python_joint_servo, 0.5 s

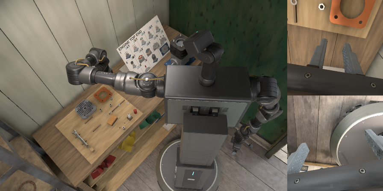R joints 17 28 -123 57 0 -25 -136, 106 -322 537, 0 0 -100, -97 26 0, 110. L joints 99 85 -124 103 -65 -5 68, 340 586 983, 0 -1 -100, 64 77 0, 31. Torso joints 891. Base. Camera -556 127 2332, 51 13 -85, 11 -99 -9
right.servo_j([0.296, 0.481, -2.150, 0.995, -0.004, -0.437, -2.371])
right.gripper.move(0.110)
left.servo_j([1.732, 1.477, -2.172, 1.806, -1.133, -0.081, 1.188])
left.gripper.move(0.031)
torso.move(0.891)
base.move(0.000, 0.000, 0.000)

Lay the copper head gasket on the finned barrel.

right.servo_j([0.296, 0.481, -2.150, 0.994, -0.004, -0.436, -2.371])
left.servo_j([1.567, 1.515, -2.245, 1.588, -0.894, -0.011, 0.987])
